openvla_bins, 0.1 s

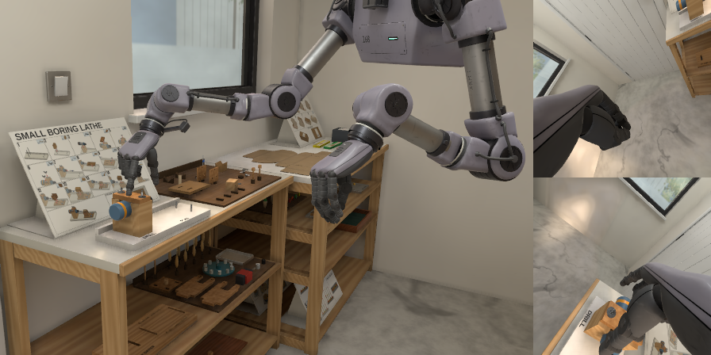R -320 20 1233, -5 97 25, -46 20 -86, 67, tips 15 -10 124, 26 102 125, 5 43 74, -11 40 66, -27 38 59. L 120 68 881, 4 99 11, 96 -6 27, 0, tips 15 -41 124, 21 -51 125, 5 -50 125, -11 -51 122, -29 -52 109. Base. Camera 493, 4 -97 -25

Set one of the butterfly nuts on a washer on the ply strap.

128 128 128 128 128 128 190 128 128 128 128 128 128 128 128 128 128 128 128 128 128 128 128 128 128 128 128 128 0 128 128 128 128 128 128 128 128 128 128 128 128 128 128 128 128 128 128
